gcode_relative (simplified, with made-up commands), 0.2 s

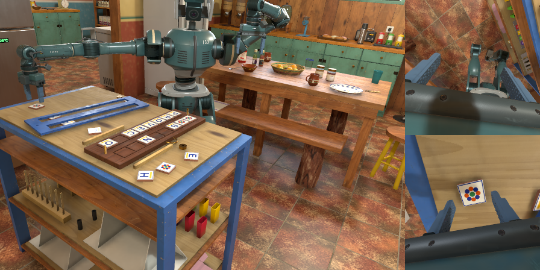R 303 -770 57, 1 1 -100, 55 84 1, 66. L 349 228 310, 0 0 -100, 0 -100 0, 110. Base. Camera 1742 -310 557, -88 21 -43, 20 98 7

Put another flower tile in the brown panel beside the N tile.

T1 G91 G1 X-0.2 Y-0.1 Z-10.1 A-0.4 B0.3 C0.0 S66.0
